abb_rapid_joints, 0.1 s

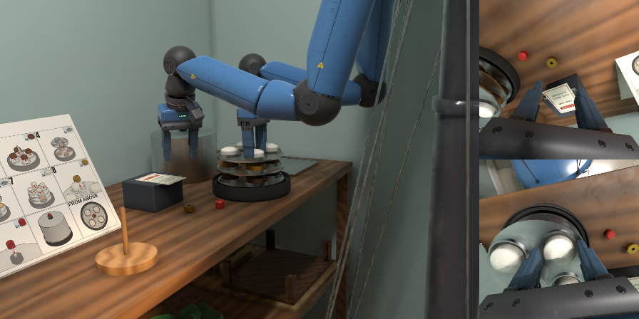R joints -20 -4 114 0 -109 35, 383 -106 132, 0 0 -100, 26 97 0, 57. L joints -10 10 101 11 -99 -41, 518 95 163, 17 -22 -96, 81 59 0, 52. Torso joints 786. Base. Camera 55 1144 398, 28 -94 -22, -96 -28 -4
T_ROB_R: MoveAbsJ [-19.9,-4.4,113.6,0.0,-109.2,34.9], vmax, fine, tool0;
T_ROB_R: g_MoveTo 57.3;
T_ROB_L: MoveAbsJ [-10.1,9.7,101.5,11.0,-99.1,-40.9], vmax, fine, tool0;
T_ROB_L: g_MoveTo 52.4;
Set_torso [785.7];
Set_base [0.0,0.0,0.0];

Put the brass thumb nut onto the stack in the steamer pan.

T_ROB_R: MoveAbsJ [-19.8,-4.3,115.7,0.0,-110.7,34.8], vmax, fine, tool0;
T_ROB_L: MoveAbsJ [-11.4,9.9,99.7,9.2,-98.2,-36.7], vmax, fine, tool0;
T_ROB_L: g_MoveTo 44.4;
